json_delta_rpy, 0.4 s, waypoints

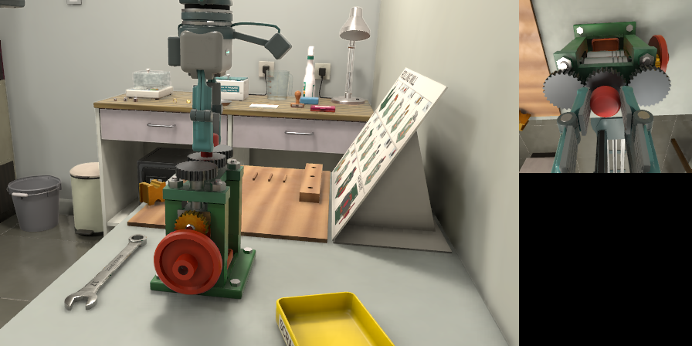R 778 48 200, 0 0 -100, -1 -100 0, 31. Base. Camera 931 -569 336, -13 95 -28, 99 14 3

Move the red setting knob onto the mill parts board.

{"arm": {"position": {"x": 0.0, "y": 0.0, "z": 8.0}, "grip": 0.00}}
